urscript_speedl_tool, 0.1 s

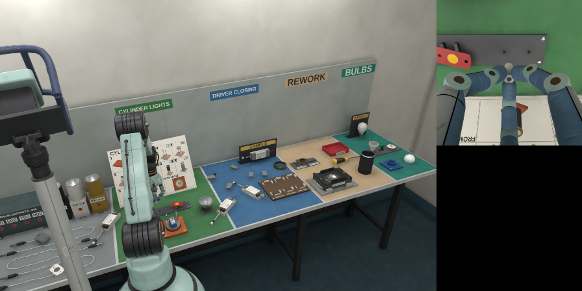R -360 984 1240, 0 100 1, -98 0 18, 6, tips 0 -11 146, 9 5 146, -10 6 146. Base. Camera 1082, -3 49 87, 100 5 0

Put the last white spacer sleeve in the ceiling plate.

speedl(in_tool([0.085, -0.135, -0.162, 0.00, 0.00, 0.00]), a=5)
rq_move(255)
set_thumb([0.000, 0.000, 0.000])
set_index([0.000, 0.000, 0.000])
set_middle([0.000, 0.000, 0.000])
set_base([0.000, 0.000, 0.00])
